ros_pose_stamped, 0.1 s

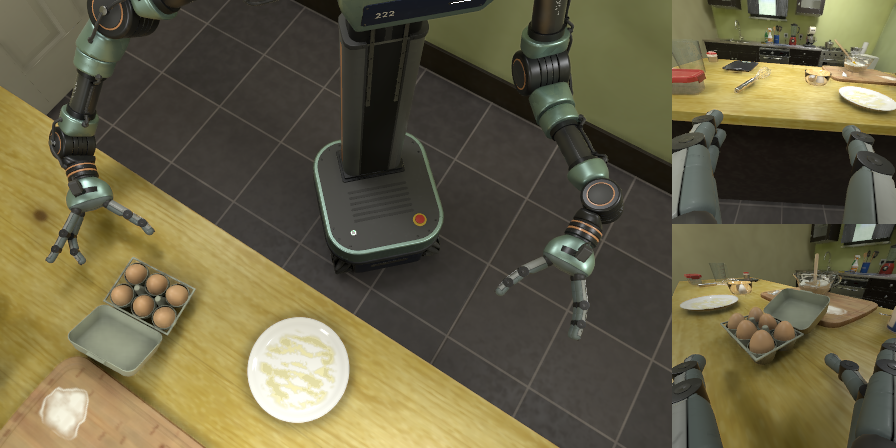R 335 -689 65, 96 16 -22, 17 -98 6, 126, tips 0 -92 136, 12 102 130, -12 54 147. L 643 108 115, 69 -68 -26, -70 -72 2, 126, tips 0 75 145, 12 -74 147, -12 -74 147. Camera 782 -286 1099, -36 6 -93, 20 98 -1
right_pose: {position: {x: 0.3351, y: -0.6889, z: 0.0645}, orientation: {x: -0.777, y: -0.086, z: -0.622, w: 0.033}}
right_gripper: {position: 0.1261}
right_thumb: {thumb_x: 0.0000, thumb_y: -0.0918, thumb_z: 0.1357}
right_index: {index_x: 0.0115, index_y: 0.1021, index_z: 0.1297}
right_middle: {middle_x: -0.0115, middle_y: 0.0539, middle_z: 0.1468}
left_pose: {position: {x: 0.6428, y: 0.1080, z: 0.1150}, orientation: {x: 0.736, y: -0.293, z: 0.562, w: 0.237}}
left_gripper: {position: 0.1261}
left_thumb: {thumb_x: 0.0000, thumb_y: 0.0750, thumb_z: 0.1453}
left_index: {index_x: 0.0115, index_y: -0.0741, index_z: 0.1465}
left_middle: {middle_x: -0.0115, middle_y: -0.0741, middle_z: 0.1465}

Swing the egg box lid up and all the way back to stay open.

finished: true
